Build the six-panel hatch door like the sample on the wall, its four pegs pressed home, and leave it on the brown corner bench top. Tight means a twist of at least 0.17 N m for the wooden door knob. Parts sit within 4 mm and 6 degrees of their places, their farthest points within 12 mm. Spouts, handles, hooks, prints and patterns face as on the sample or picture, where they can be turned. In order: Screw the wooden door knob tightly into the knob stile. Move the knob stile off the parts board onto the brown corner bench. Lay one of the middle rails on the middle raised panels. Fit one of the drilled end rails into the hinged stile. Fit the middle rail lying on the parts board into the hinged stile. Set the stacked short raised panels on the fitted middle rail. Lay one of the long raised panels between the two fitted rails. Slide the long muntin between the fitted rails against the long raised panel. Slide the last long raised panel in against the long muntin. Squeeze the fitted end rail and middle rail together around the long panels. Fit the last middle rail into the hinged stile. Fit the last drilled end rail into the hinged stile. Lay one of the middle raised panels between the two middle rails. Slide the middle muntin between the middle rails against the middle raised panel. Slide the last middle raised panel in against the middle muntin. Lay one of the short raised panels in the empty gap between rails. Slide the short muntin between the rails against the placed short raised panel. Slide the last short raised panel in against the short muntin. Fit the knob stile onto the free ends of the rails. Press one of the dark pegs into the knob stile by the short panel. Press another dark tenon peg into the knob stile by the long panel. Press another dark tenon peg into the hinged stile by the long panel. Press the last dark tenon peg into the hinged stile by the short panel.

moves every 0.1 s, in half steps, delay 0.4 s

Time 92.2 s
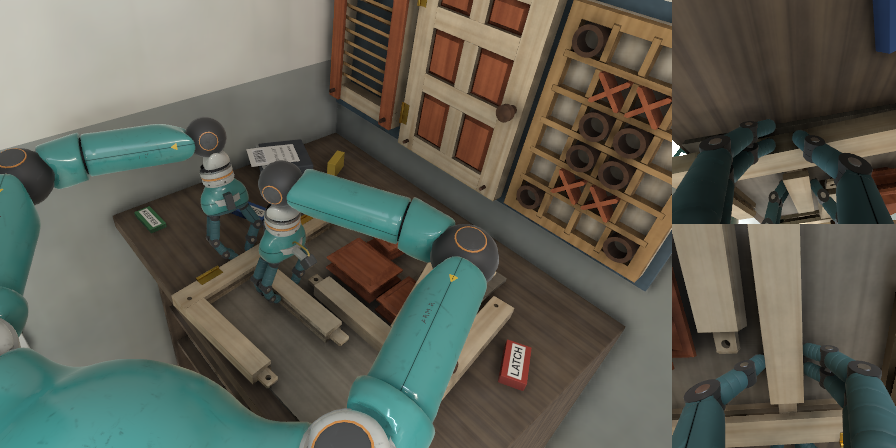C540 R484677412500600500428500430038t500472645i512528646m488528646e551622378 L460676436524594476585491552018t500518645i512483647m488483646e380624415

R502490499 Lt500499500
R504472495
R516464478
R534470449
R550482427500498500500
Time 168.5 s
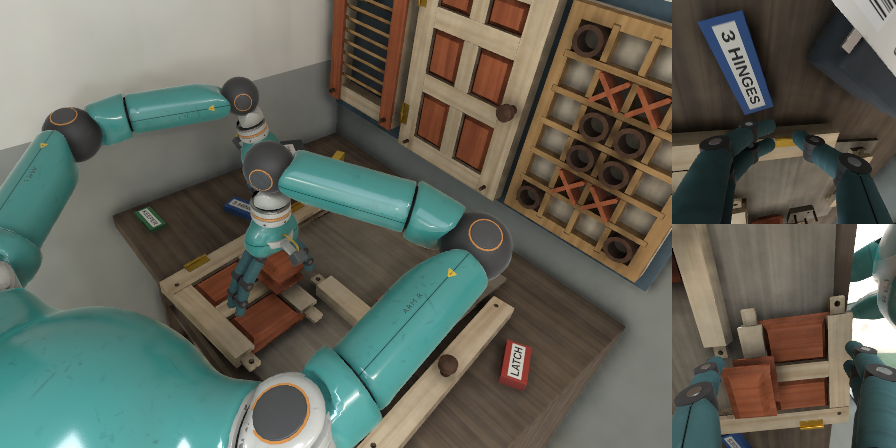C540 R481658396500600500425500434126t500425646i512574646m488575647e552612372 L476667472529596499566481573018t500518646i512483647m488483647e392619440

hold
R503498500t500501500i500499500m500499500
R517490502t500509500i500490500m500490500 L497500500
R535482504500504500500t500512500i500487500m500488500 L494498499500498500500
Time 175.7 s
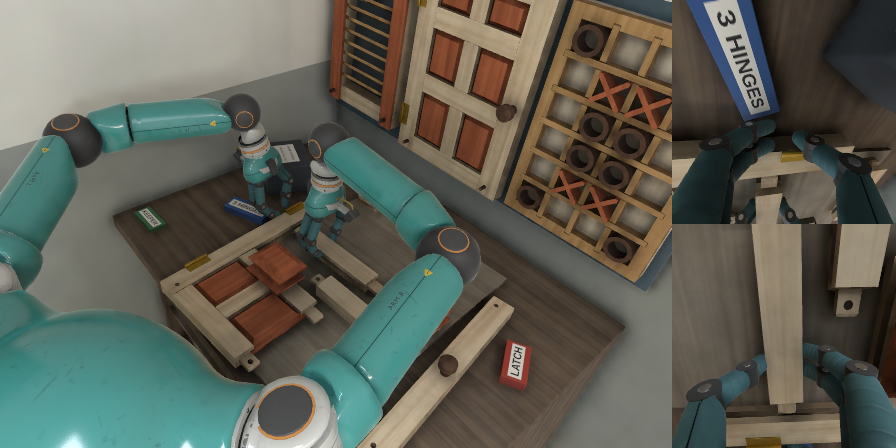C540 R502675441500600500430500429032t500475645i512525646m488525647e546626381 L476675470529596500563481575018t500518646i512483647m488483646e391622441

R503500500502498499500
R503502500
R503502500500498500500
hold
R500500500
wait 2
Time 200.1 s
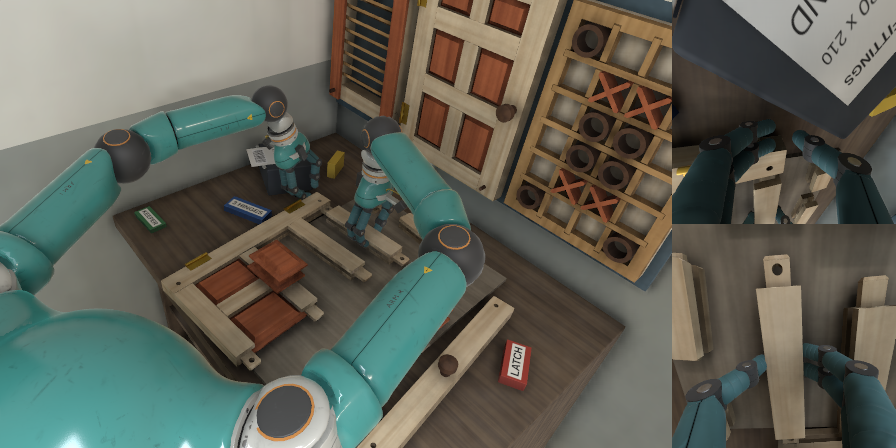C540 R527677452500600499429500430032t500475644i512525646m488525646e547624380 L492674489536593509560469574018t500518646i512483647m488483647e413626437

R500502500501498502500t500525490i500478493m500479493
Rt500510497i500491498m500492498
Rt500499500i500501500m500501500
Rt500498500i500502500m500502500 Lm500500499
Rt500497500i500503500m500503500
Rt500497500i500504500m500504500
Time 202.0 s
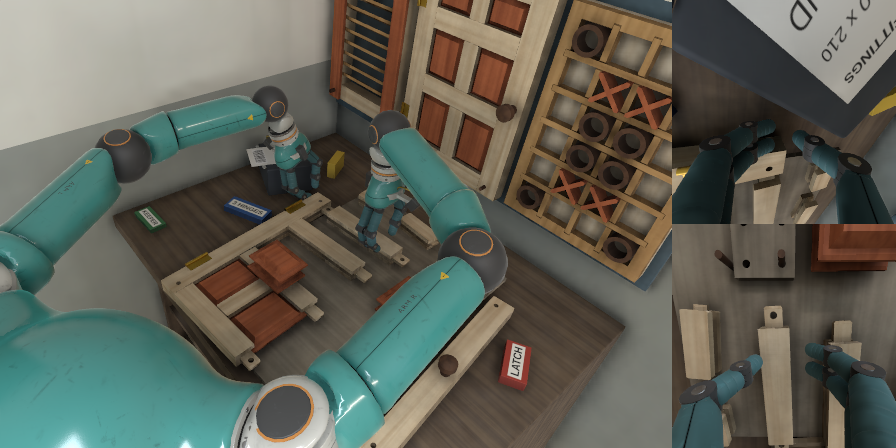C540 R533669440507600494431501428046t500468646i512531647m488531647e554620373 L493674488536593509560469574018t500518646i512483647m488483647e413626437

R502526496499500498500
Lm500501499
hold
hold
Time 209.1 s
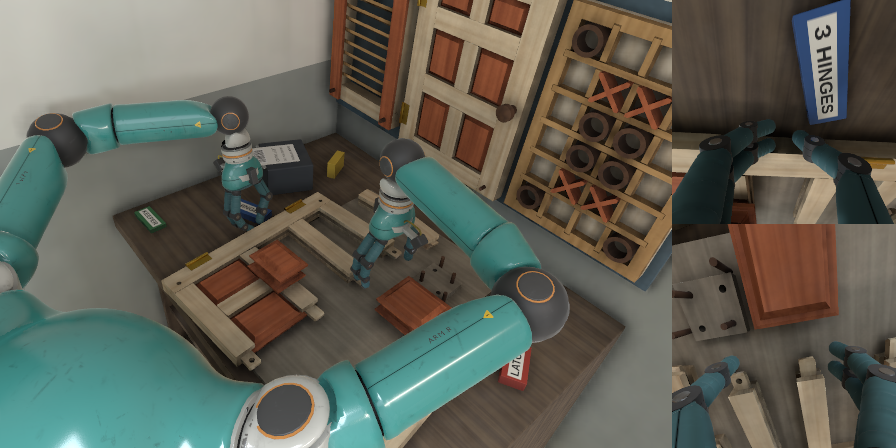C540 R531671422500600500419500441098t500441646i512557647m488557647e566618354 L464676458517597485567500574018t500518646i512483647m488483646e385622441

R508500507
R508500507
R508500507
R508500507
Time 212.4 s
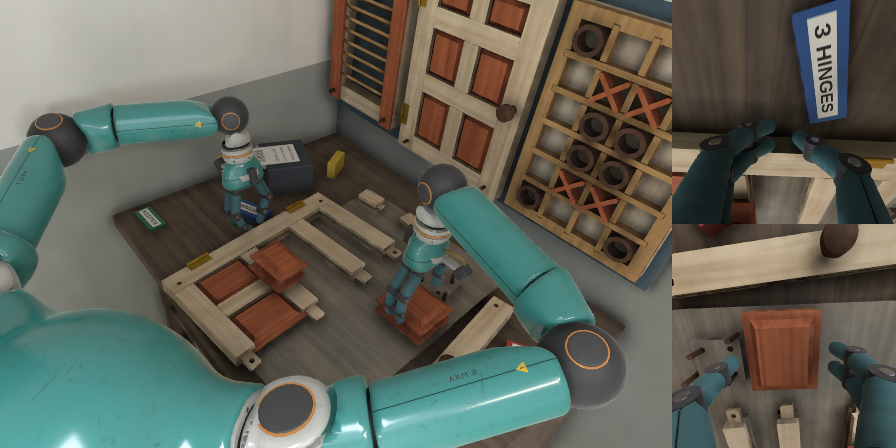C540 R544668401500600500428500431098t500442646i512557647m488557647e573617332 L464676457517597485567500574018t500518646i512483647m488483646e385622441

hold
Rt500504500i500497500m500496500 L500502500
Rt500505500i500496500m500495500
Rm500495500
Rt500503500i500496500m500495500
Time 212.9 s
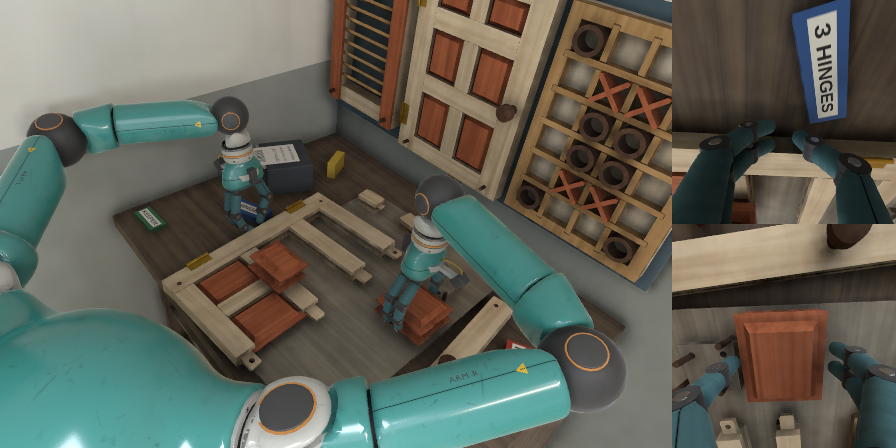C540 R544671401500600500428500431097t500442645i512557647m488557647e574618331 L464675457517597485567500574018t500518646i512483647m488483647e385622441

Ri500496500m500495500 Lm500500499
Rt500502500i500496500
Rt500500501i500499500m500498500
Rt500506500i500496500m500495500
Rt500512500i500492500m500491500
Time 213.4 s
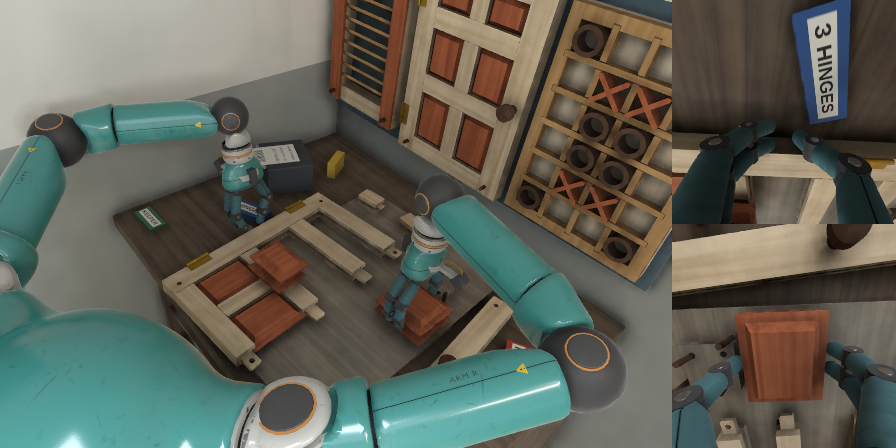C540 R544671400500600500428500431088t500447645i512552647m488551647e574618331 L464676457517597485567500574018t500518646i512483647m488483647e385622441

Rt500514500i500491500m500490500
Rt500515500i500488500m500487500
hold
R500498500500502500500
R493488500
R486478501500506497500 Lm500500501
R483482500504524495500
R483490500507542492500
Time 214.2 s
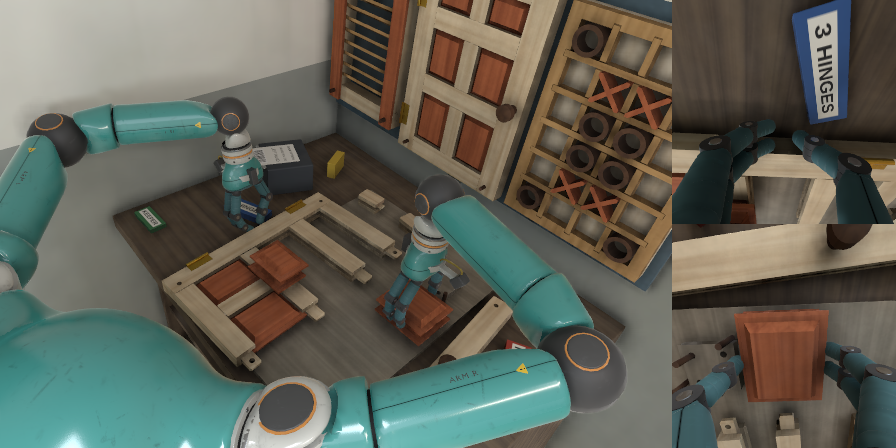C540 R544671400500600500428500431084t500448646i512550647m488549647e574618331 L464676457517597485567500574018t500518646i512483647m488483646e385622441

R480496500507552490500
R473498500506558488500e492490523
R468500501505560486500e488488537
R468500501502560486500e487490542
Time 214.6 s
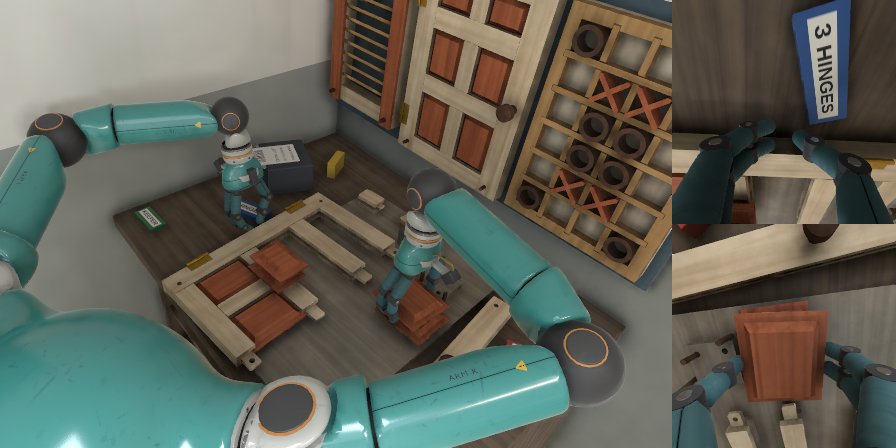C540 R541668401502600502419503441084t500448646i512550647m488549647e573617333 L464676457517597485567500574018t500518646i512483647m488483647e385622441

R468500501502560486500
R468498501499560486500 Lm500500499
R470498503499558486500
R470500503498558487500
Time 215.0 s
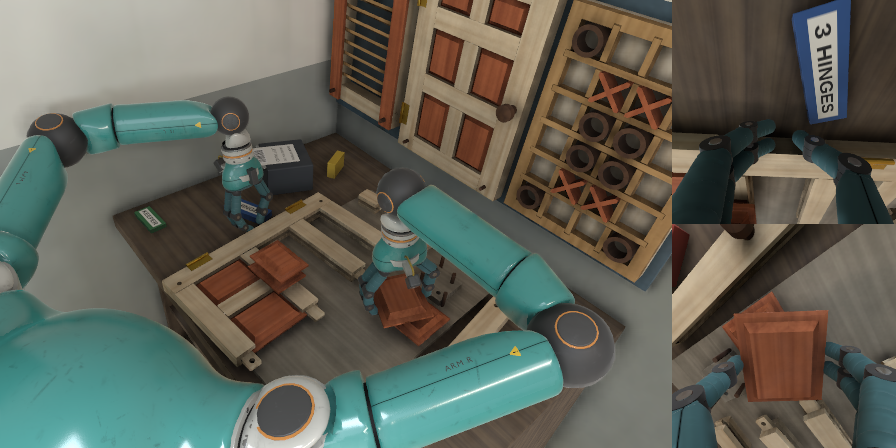C540 R535668401513599503403513481084t500448646i512550647m488549647e572615337 L464676457517597485567500574018t500518646i512483647m488483647e385622441

R471500502495560486500e472490553
R474502502493560488500e468476547
R477506502494552489500e469472536
R480512503497542492500e473476528
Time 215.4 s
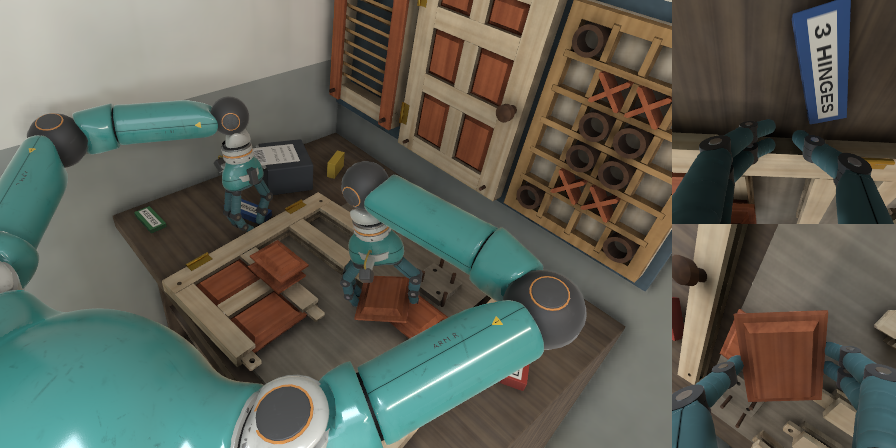C540 R528668401523597494406524525084t500448646i512550647m488549647e568614349 L464676457517597485567500574018t500518646i512483647m488483646e385623441

R486524501498524497500e483492520
R491530502e494504512
R497524500 Lm500500501
R500510500
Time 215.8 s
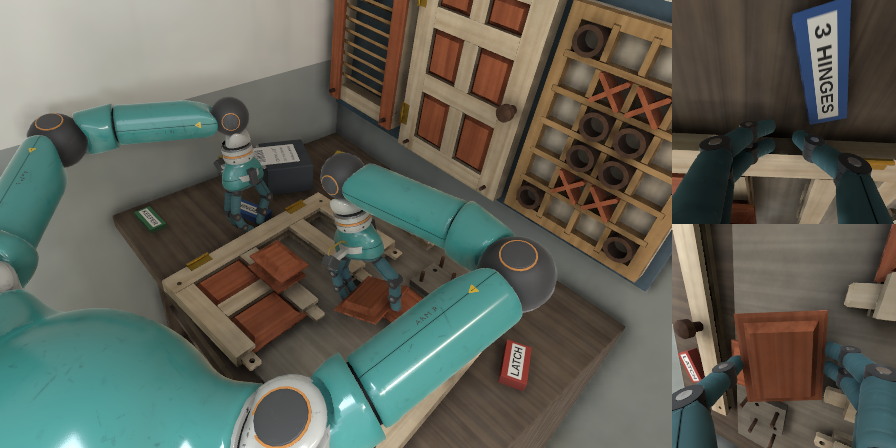C540 R523669401526594479427533559084t500448646i512550647m488549647e561610359 L464676457517597485567500574018t500518646i512483647m488483646e385622441

hold
hold
R500500500500500500500
hold
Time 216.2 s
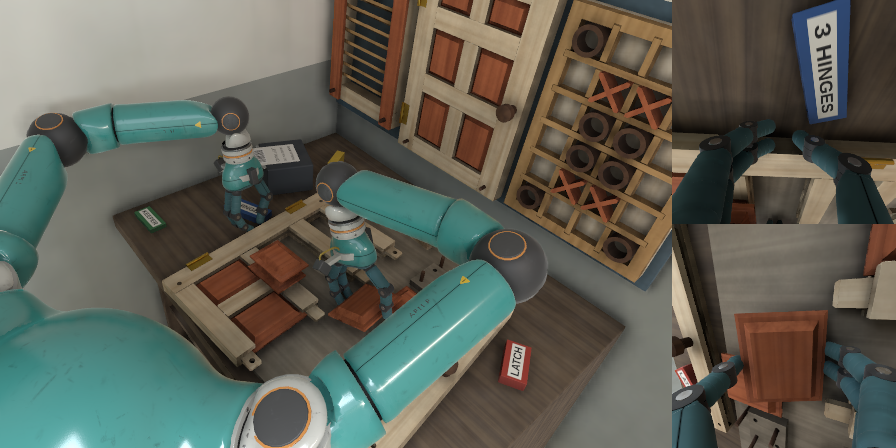C540 R521674401525594476431534564084t500448646i512550647m488549647e559610362 L464676457517597485567500574018t500518646i512483647m488483647e385622441

hold
R502502499496504505500
R502502499494506509500
R502502499498504507500
Lm500500499
hold
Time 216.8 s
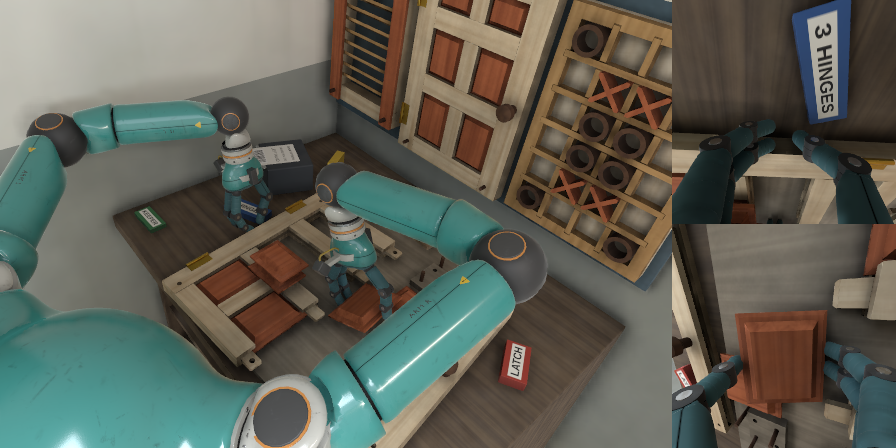C540 R521674401525594476431534564084t500448646i512550647m488549647e559610362 L464676457517597485567500574018t500518646i512483647m488483647e385622441

R500500500
hold
Rt500514500i500490500m500489500
hold
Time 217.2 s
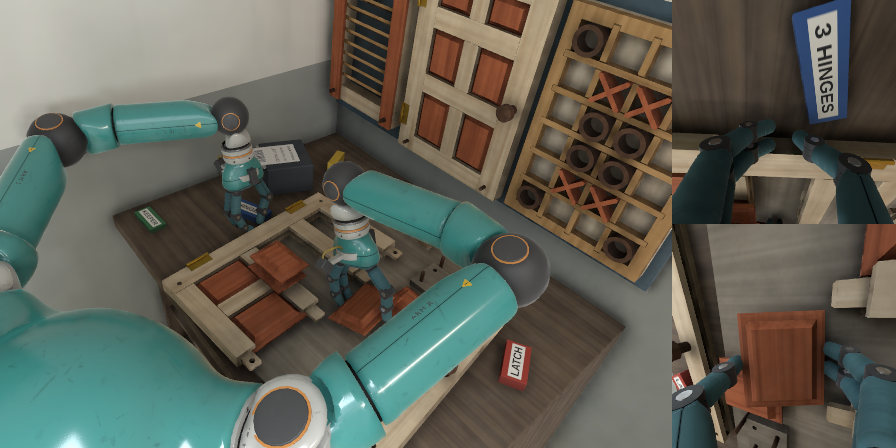C540 R521675401521594474431533565084t500448646i512550647m488549646e560611361 L464676457517597485567500574018t500518646i512483647m488483646e385622441

hold
R499500498497496502500
R497500500494492502500 Lm500500501
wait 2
R502500499
hold
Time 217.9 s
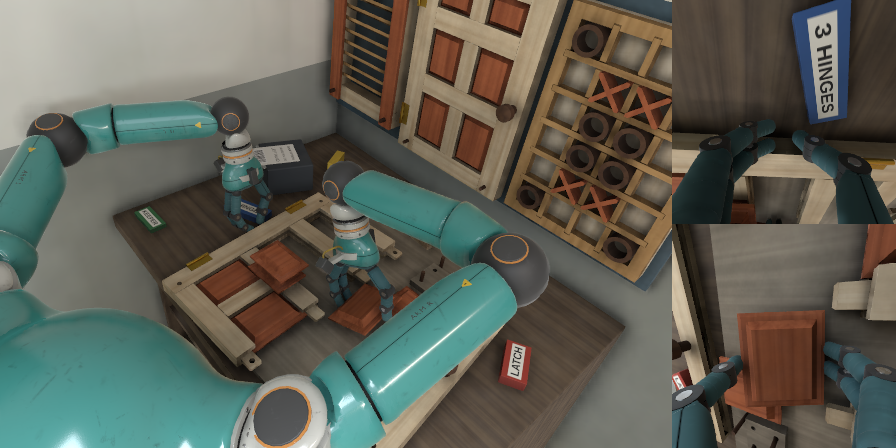C540 R521675401520594473430533563084t500448646i512550647m488549647e560611362 L464676457517597485567500574018t500518646i512483647m488483646e385622441

hold
hold
R501500502501502502500
R503500500504508502500
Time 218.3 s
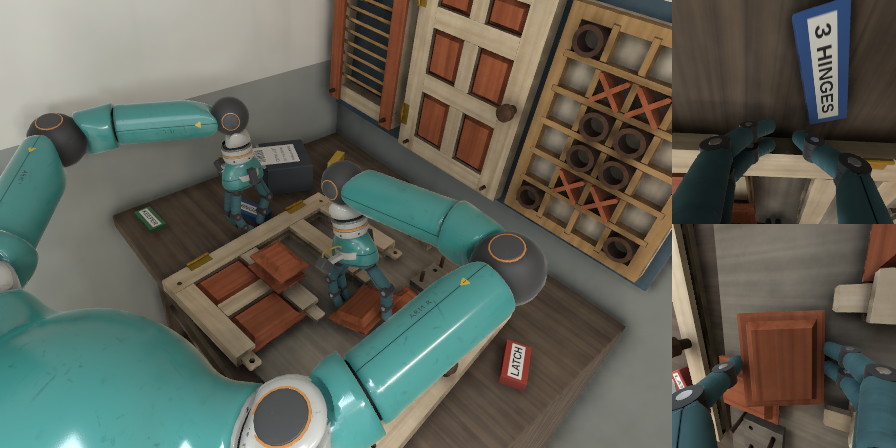C540 R521675401521594472429534561084t500448646i512550647m488549647e559611362 L464676457517597485567500574018t500518646i512483647m488483647e385622441

R501500502503508500500
R496500505
R492500509
R492498509
R492500506505500504500
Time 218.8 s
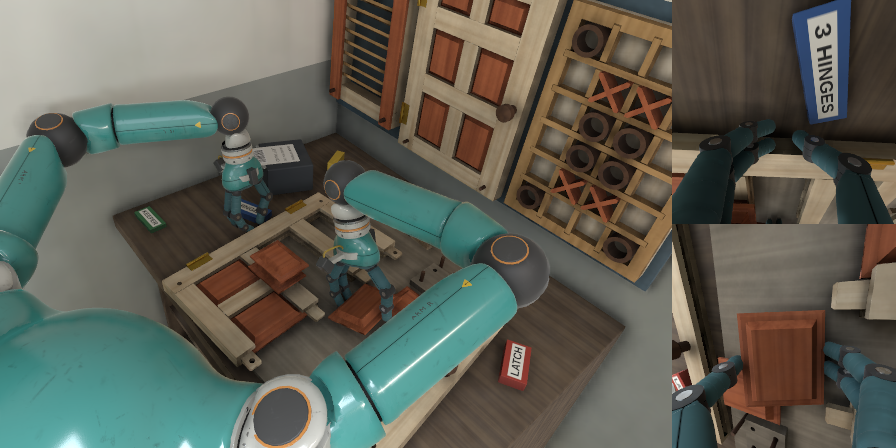C540 R521675401519594473431533565084t500448646i512550647m488549647e560611361 L464676457517597485567500574018t500518646i512483647m488483647e385622441

R494502505509500508500
R496502505509500508500
R495502506508500507500
R492502506504500505500
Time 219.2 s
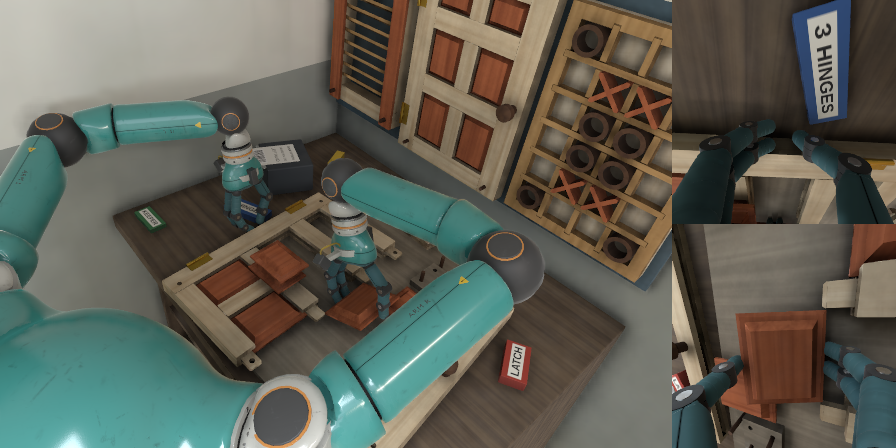C540 R520675402519594473431532565084t500448646i512550647m488549647e559611363 L464676457517597485567500574018t500518646i512483647m488483647e385622441

R492502506502500503500
R494502505502500503500 Lm500500499
R497500502
hold
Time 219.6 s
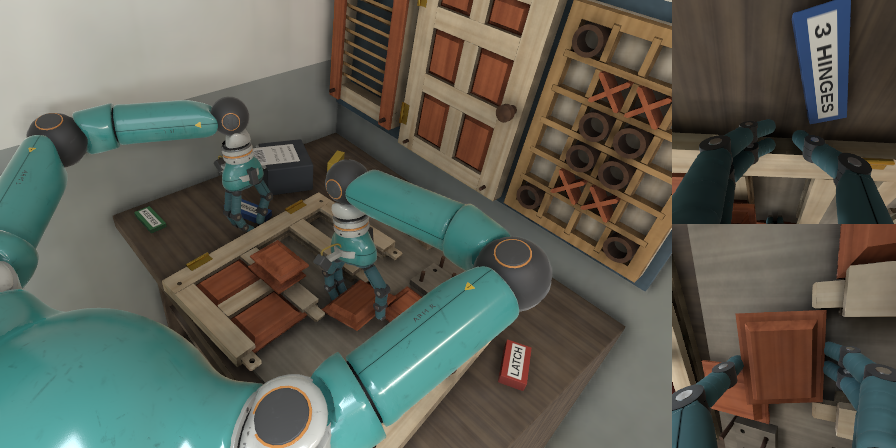C540 R518675404514597479430524567084t500448646i512550647m488549647e560612361 L464676457517597485567500574018t500518646i512483647m488483647e385622441

hold
R500500500502502503500
R500504500507504510500
R500506500510504513500
R498506501511502514500
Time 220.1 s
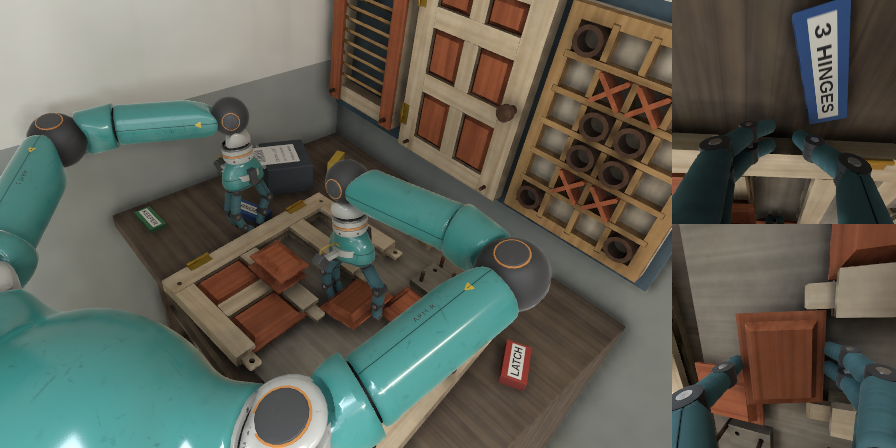C540 R517676405512597480429522567084t500448646i512550647m488549647e560612361 L464676457517597485567500574018t500518646i512483647m488483646e385622441

R498506504510500510500
R496504505508500507500 Lm500500501
R495500504t500513499
R495500504502500503500
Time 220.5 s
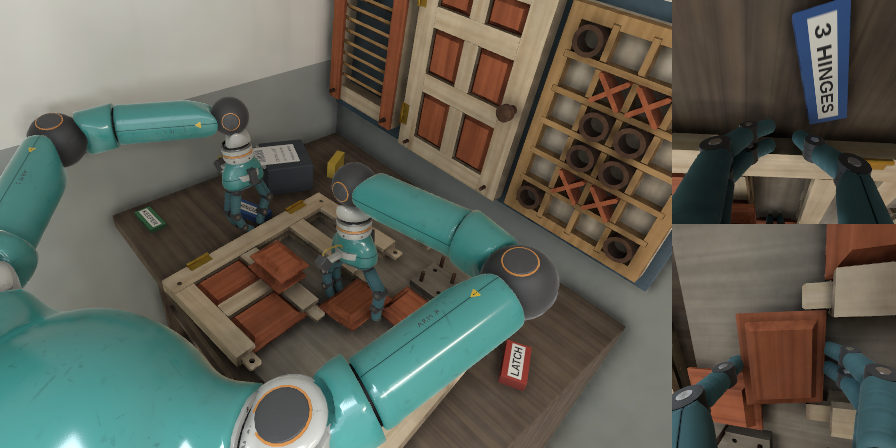C540 R517677405506599484430515569084t500448646i512550647m488549647e563613358 L464676457517597485567500574018t500518646i512483647m488483646e385622441

R495500504
R496500505501500502500
R496504505505500504500
R495506504509500508500t500512500i500491500m500490500
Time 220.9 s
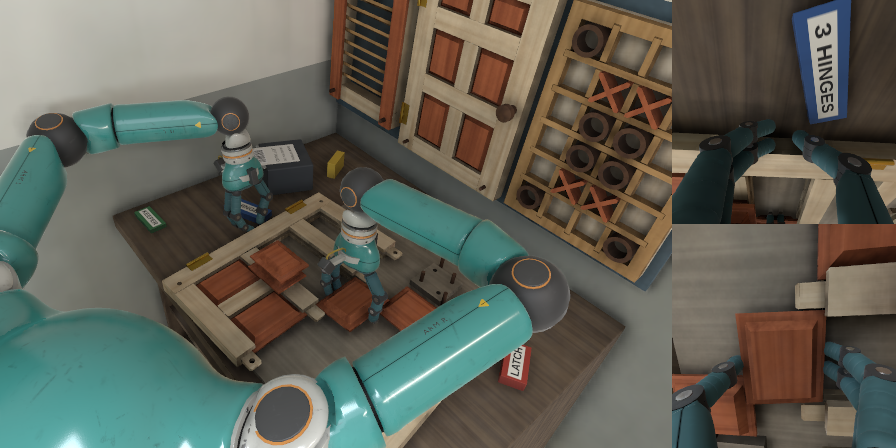C540 R516677406500599490429507570084t500448646i512550647m488549647e565614355 L464676457517597485567500574018t500518646i512483647m488483647e385622441

R495506504509500508500t500511500i500492500m500491500
R495506506
R493504508i500493500 L500500500
Rt500510500i500494500m500492500
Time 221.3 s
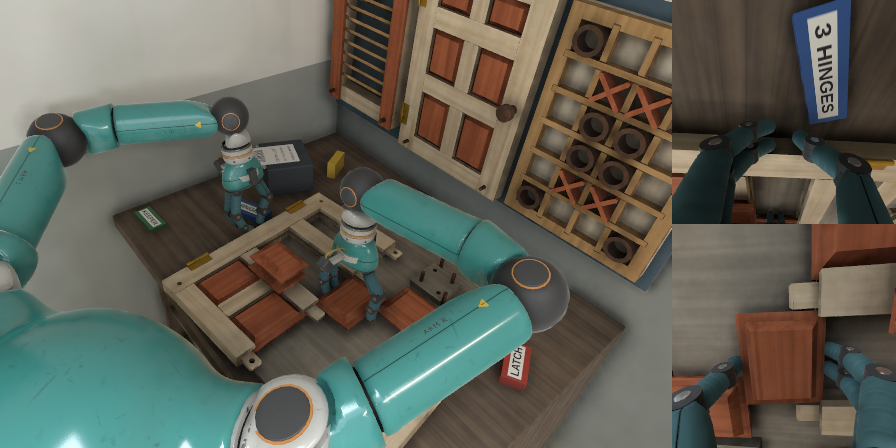C540 R515678407498600492429504570084t500448645i512549647m488549647e565614355 L464676457517597485567500574018t500518646i512483647m488483647e385622441

Rm500493500
hold
Rt500509500i500495500m500494500
R495502506500498500500t500509501
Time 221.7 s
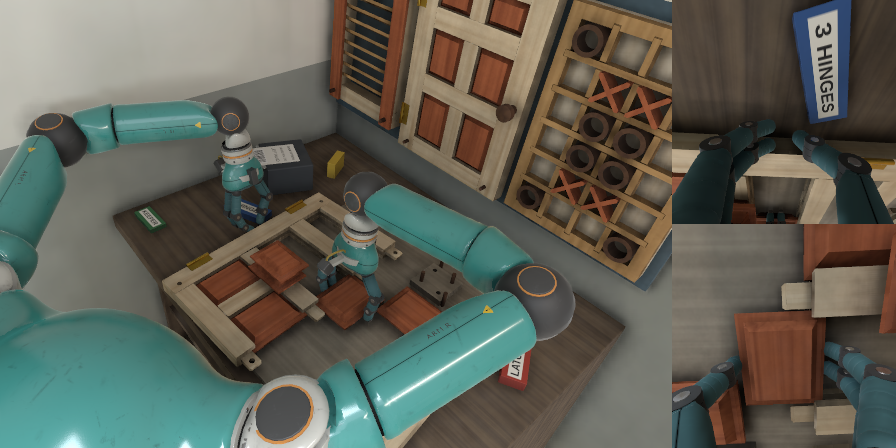C540 R514678408494600496429498570085t500447645i512549647m488549646e566615353 L464676457517597485567500574018t500518646i512483647m488483647e385622441

R482502519e487494522
R470502530500498500500 Lm500500499
R462502539500498500500
R460502543t500511500m500493500
R458502544
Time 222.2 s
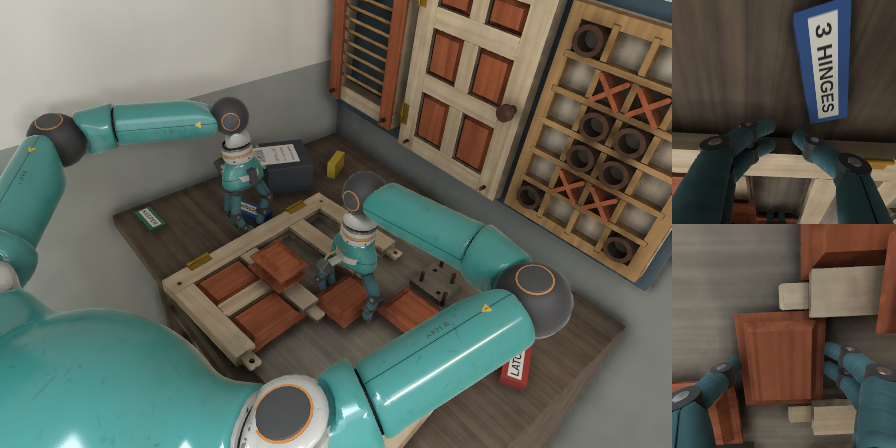C540 R513678409494600497429498570085t500447645i512549646m488549646e566615354 L464676457517597485567500574018t500518646i512483647m488483647e385622441

R457502542
R455502544 Lm500500501
R456502545e460496543
R458502544 Lm500499501
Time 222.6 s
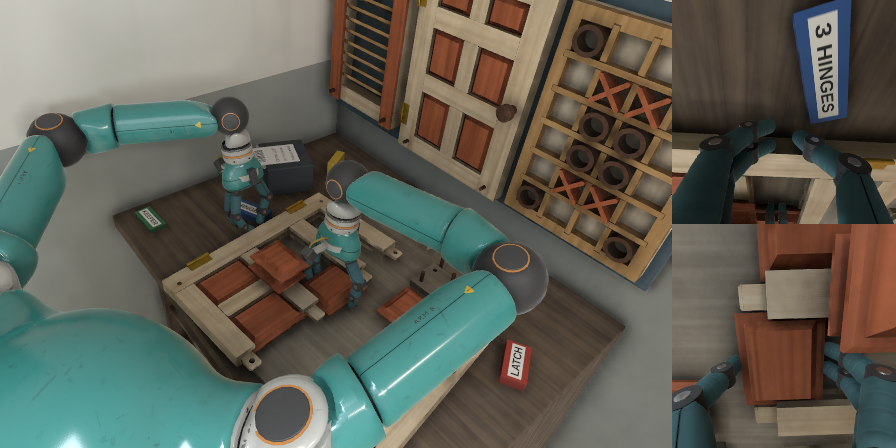C540 R506678417494600496428498569085t500447645i512549646m488549646e560615363 L464676457517597485567500574018t500518646i512483647m488483646e385622441

R462502539
R468500531
R478502521
R490502510
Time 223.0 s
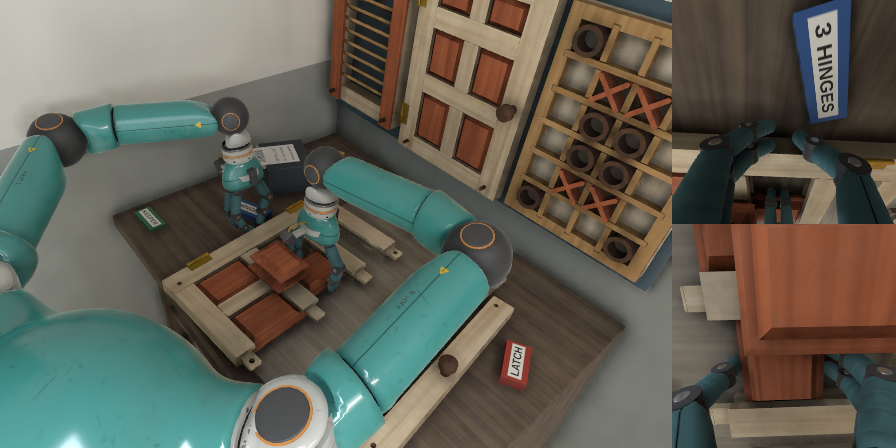C540 R496678426493600496428498569085t500447645i512549646m488549646e551615374 L464676457517597485567500574018t500518646i512483647m488483647e385622441

hold
hold
R498502501t500505500i500496500m500496500
Rt500501500i500499500m500499500 Lm500500499
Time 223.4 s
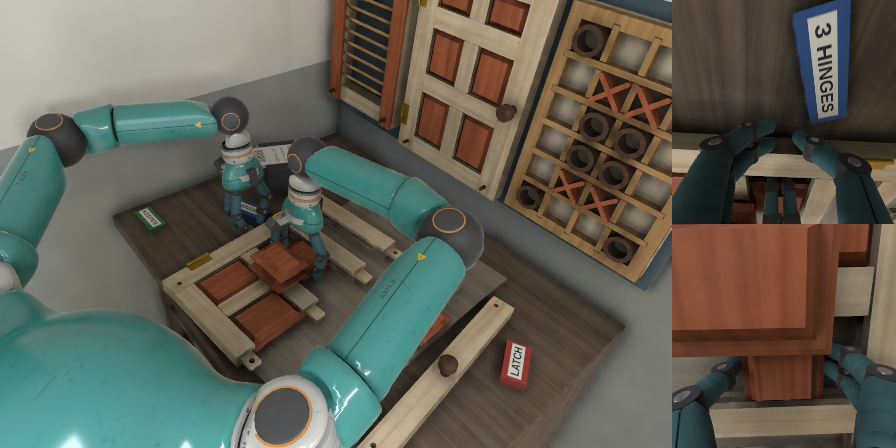C540 R489678433494600496428498569085t500447645i512549646m488549646e544616380 L464676457517597485567500574018t500518646i512483647m488483647e385622441

Rt500499500i500501500m500501500
Rt500498500i500503500m500503500
Rt500497500i500504500m500504500
Rt500495500i500506500m500507500
Rt500497500
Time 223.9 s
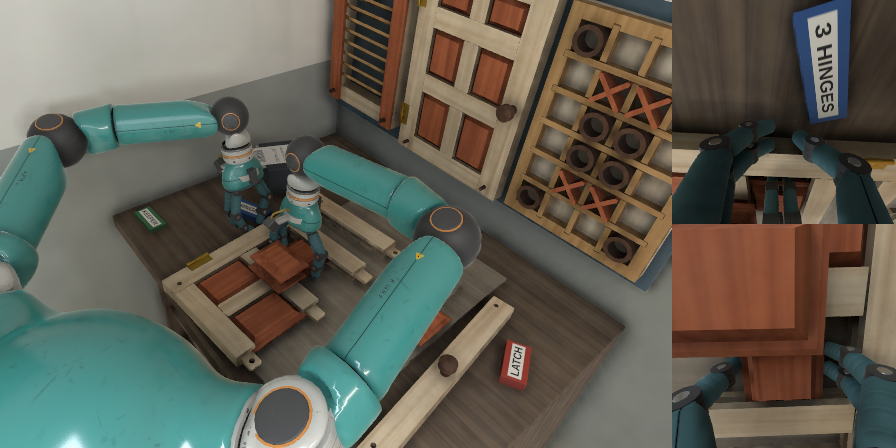C540 R489678433494600496428498569087t500446645i512550646m488549646e544616381 L464676457517597485567500574018t500518646i512483647m488483646e385622441

Rm500504500 Lm500500501
Rt500501500m500501500
hold
hold
hold
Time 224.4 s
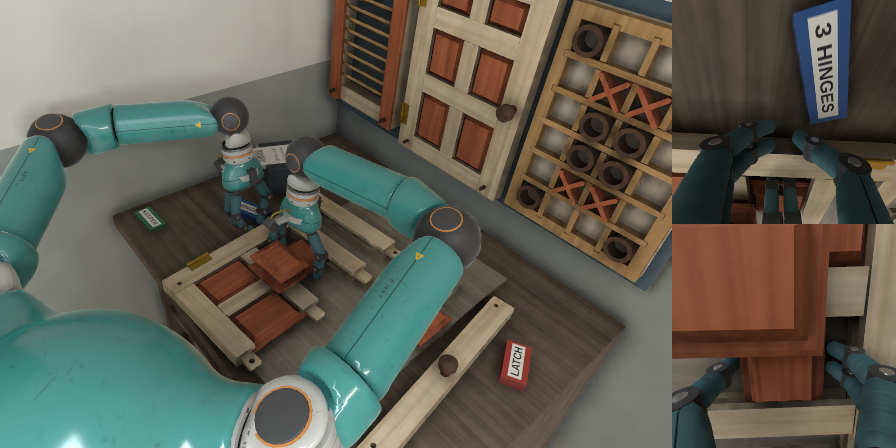C540 R489679433494600496428498569097t500442645i512555646m488555646e544616381 L464676457517597485567500574018t500518646i512483647m488483646e385623441

R500494500
R500484500
R500474500
R500468500
R502472499
R500484500
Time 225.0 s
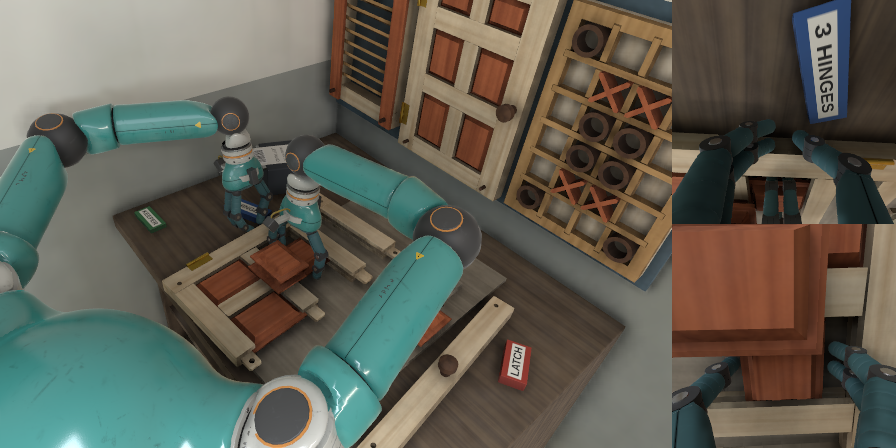C540 R489678433494600496428498569097t500442645i512556646m488557646e544616381 L464676457517597485567500574018t500518646i512483647m488483647e385622441

R500496500
hold
hold
R515492506t500508500i500492500m500492500
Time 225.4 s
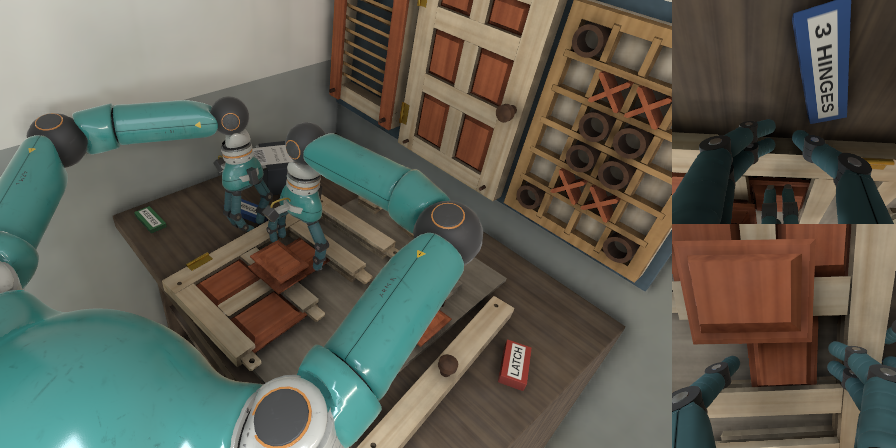C540 R489672433493600497428498569097t500442645i512556646m488557646e544613380 L464676457517597485567500574018t500518646i512483647m488483647e385622441

R532482513500496500500t500513500i500487500m500487500
R543480518499480498500i500487500m500487500
R551484522498462494500i500487500m500487500e499494498
R563490528498448491500t500504500i500488500m500488500e497498502
R575496534500440490500t500503500i500488500m500488500e500506503
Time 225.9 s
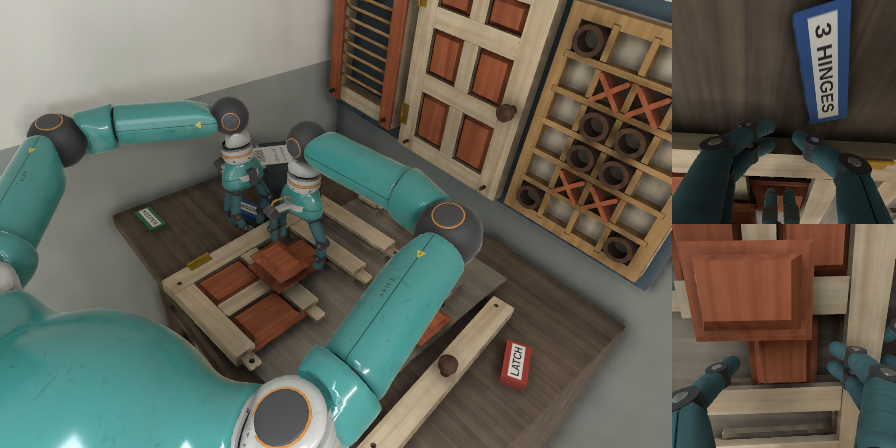C540 R490671434494600496428498569095t500444645i512555646m488555646e544613380 L464676457517597485567500574018t500518646i512483647m488483647e385623441

R586502535500436490500t500506500i500489500m500489500e502510503
R594500539500434490500t500509500i500495500m500495500e504510499
R598498541503434490500t500512500i500495500m500495500e508506494
R597502540504436492500t500501500i500499500m500499500e510506493
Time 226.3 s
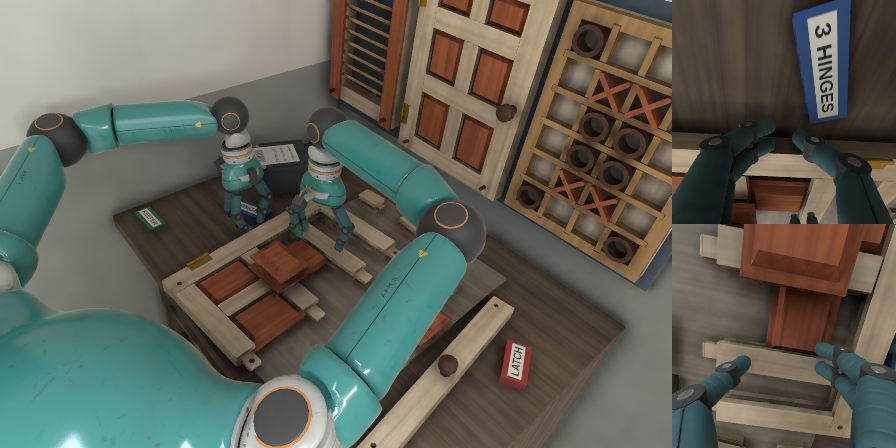C540 R502667438499600495412501548067t500455645i512540646m488540646e544612379 L464675457517597485567500574018t500518646i512483647m488483647e385622441

R597498540506436491500t500504499i500494499m500494499
R597500540506434491500t500504500i500499500m500498500
R590500537507440492500t500504500m500499500
R578502531508448494500t500504501
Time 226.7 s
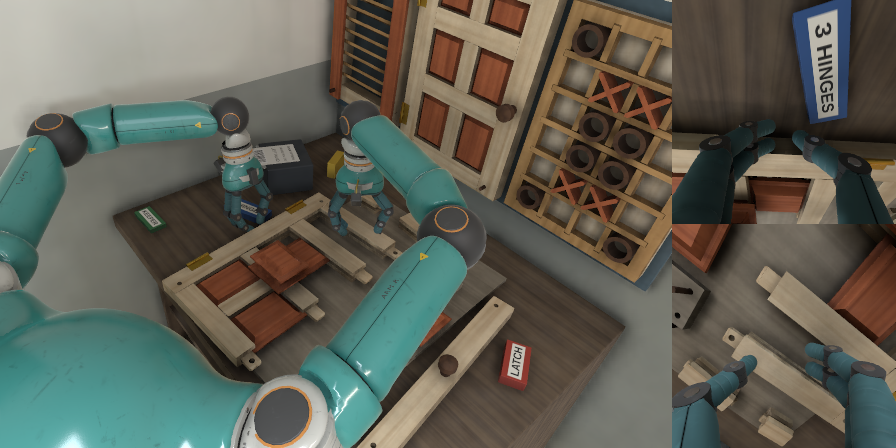C540 R523667447508600497400508501050t500464645i512531646m488531646e545615379 L464676457517597485567500574018t500518646i512483647m488483647e385622441

R557506522506460495500t500502500i500498500m500498500
R536508515503474498500t500507499i500494499m500494499
R519508508502488499500t500501500i500501500m500501500
R504504502502496499500i500502500
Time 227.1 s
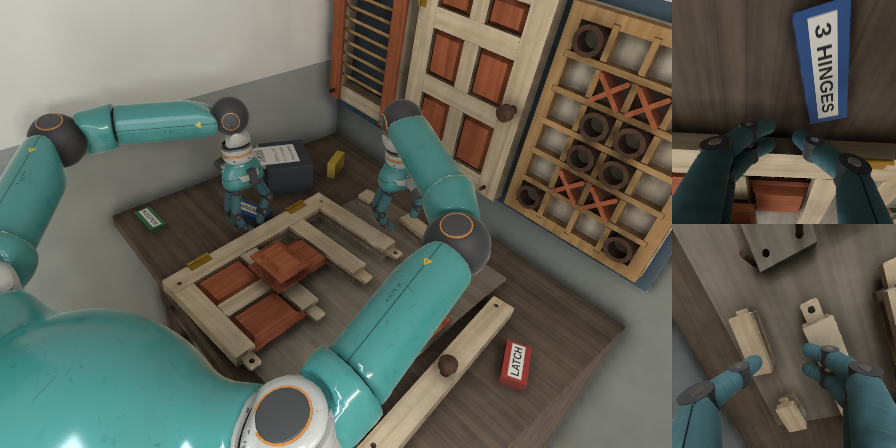C540 R544667456513599506411515456042t500468645i512528646m488528646e547617378 L464676457517597485567500574018t500518646i512483647m488483647e385622441

hold
hold
hold
R502512499
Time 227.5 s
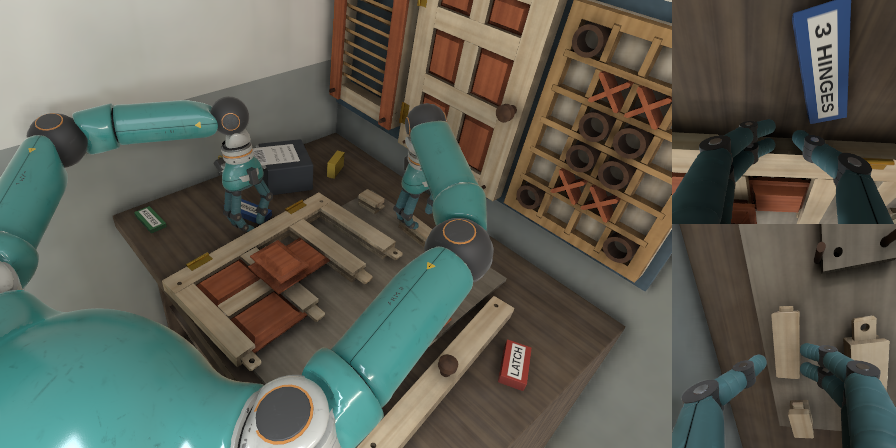C540 R553669460513598512423518439035t500473645i512525646m488525646e548619378 L464676457517597485567500574018t500518646i512483647m488483647e385622441

R502524496
R502528496
R502526499
R500526500
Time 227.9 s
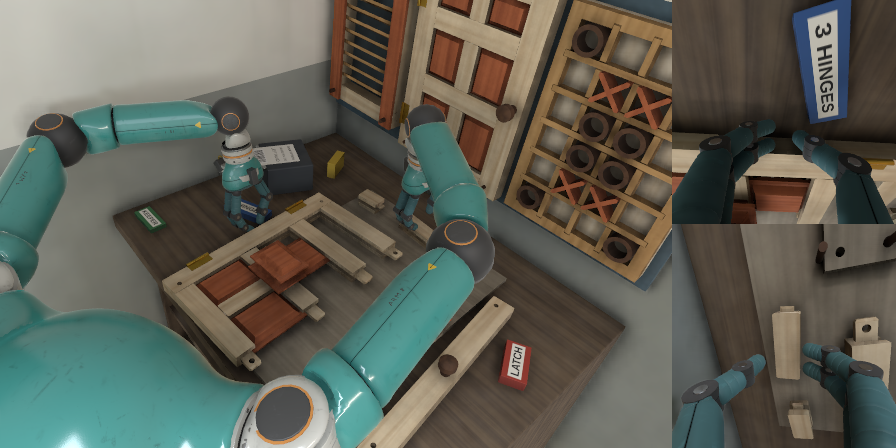C540 R553669460513598513423518439040t500471645i512528646m488528646e549619378 L464676457517597485567500574018t500518646i512483647m488483647e385622441

R500522500
R500514500
hold
hold
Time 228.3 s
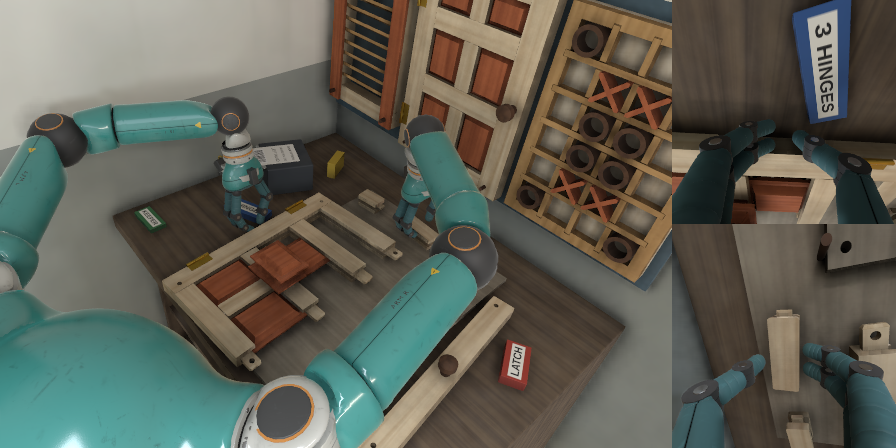C540 R554674459513598513423518439040t500471645i512528646m488528646e550622377 L464676457517597485567500574018t500518646i512483647m488483647e385622441

hold
R500502500t500504500i500496500m500496500
R500504500e499492498
Rt500504500m500496500e499492498
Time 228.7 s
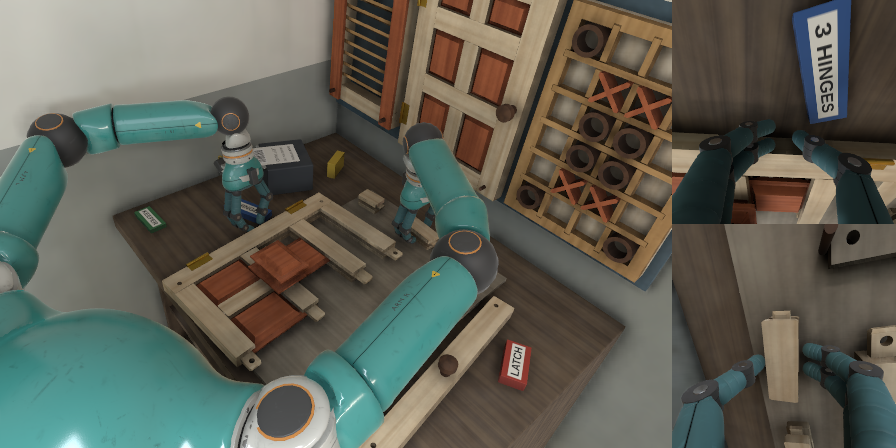C540 R554677459513598513423518439040t500471645i512528646m488528646e551623377 L464676457517597485567500574018t500518646i512483647m488483647e385622441

Rt500504500i500496500m500496500
Rt500504500i500496500m500496500
R500494500t500499500m500496500
R498476497t500505498m500497499
R493456490500502500500t500515495i500490497m500490497
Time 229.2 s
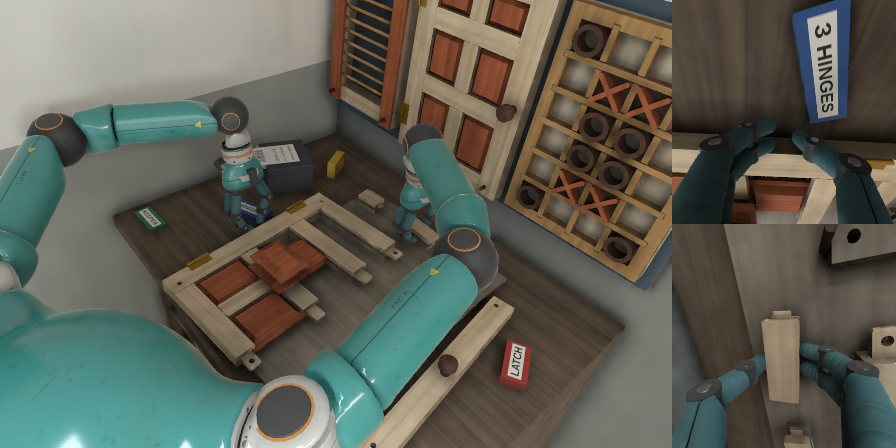C540 R554678459514598513423518439033t500474645i512525646m488525646e551622377 L464676457517597485567500574018t500518646i512483647m488483647e385622441

R480452470500510500500t500524490i500484494m500485494
R467458452500522500500t500524490i500482493m500483494
R462472446500540500500t500524490i500481493m500481493
R461486444500556500500i500481493
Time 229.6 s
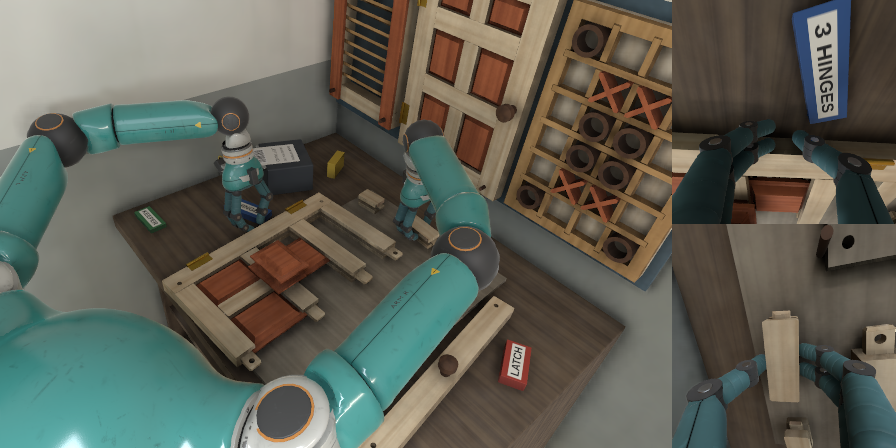C540 R553675458513598513423518439029t500476645i512522646m488522646e551621377 L464676457517597485567500574018t500518646i512483647m488483647e385622441

R454496435500564500500t500523491e515482474
R445498424500566500500e514478472
R442500416498566501500e512482476
R441500414498566501500e512486476
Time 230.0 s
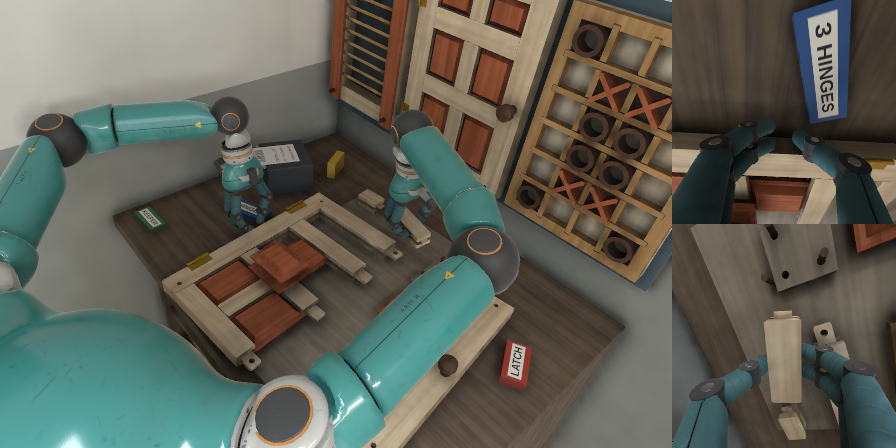C540 R546667448516598510411519458026t500479644i512522646m488522646e555616371 L464676457517597485567500574018t500518646i512483647m488483647e385622441

R439500416498566501500e510486477
R442500419498566501500e505486484
R450504430500566500500e503488488
R457508440500564500500
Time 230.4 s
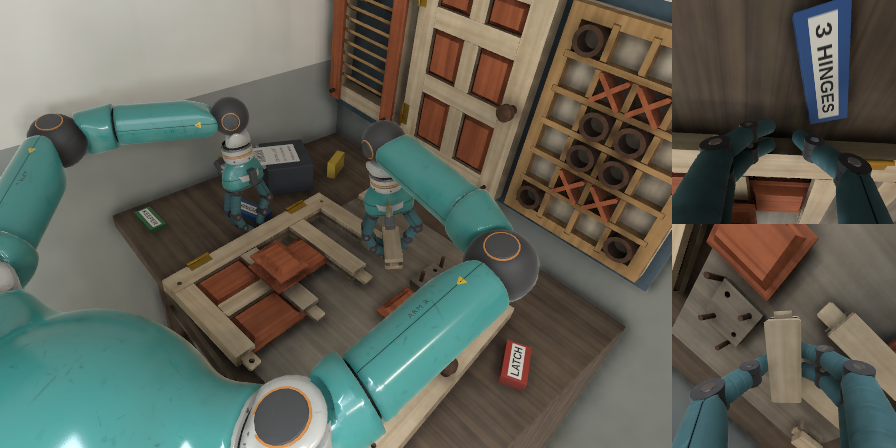C540 R534666431519598501402519506026t500479644i512522646m488522646e558612365 L464676457517597485567500574018t500518646i512483647m488483647e385623441

R461524444498548501500
R464542449498528501500
R479548468
R493544490
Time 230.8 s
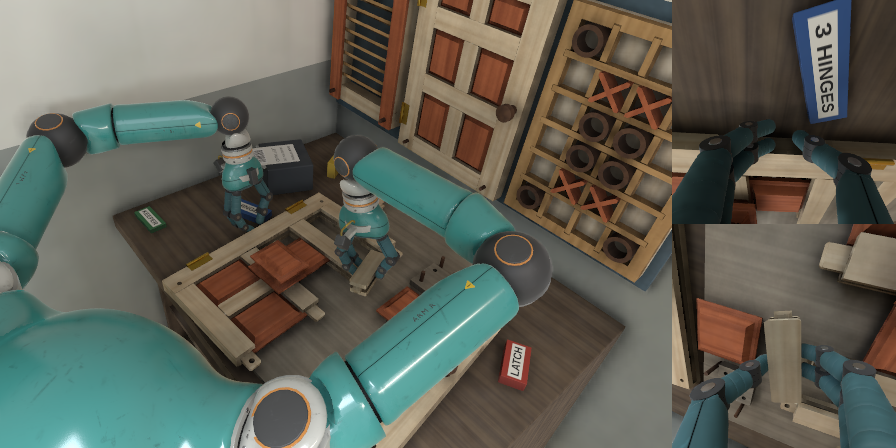C540 R522667414517598493416518552026t500479644i512522646m488522646e560609360 L464676457517597485567500574018t500518646i512483647m488483647e385622441

R500528500
R500512500
R500506500500502500500
hold
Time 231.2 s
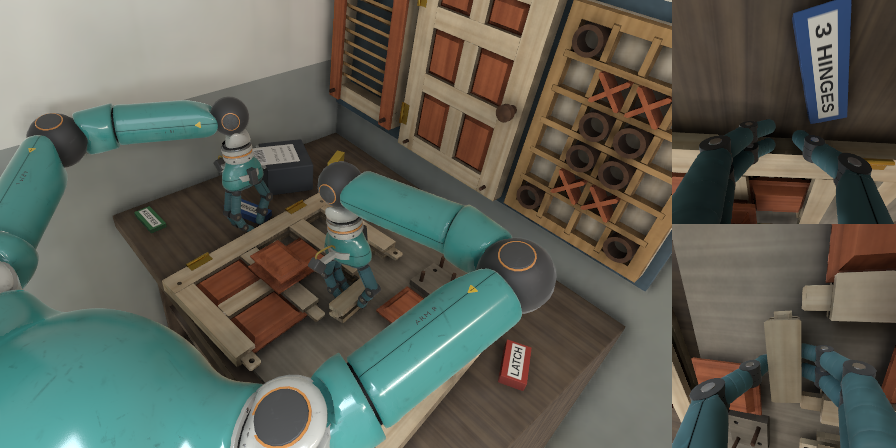C540 R516676405515598489427518566026t500479644i512522646m488522646e561611359 L464676457517597485567500574018t500518646i512483647m488483647e385622441

hold
hold
hold
R498504504500504500500
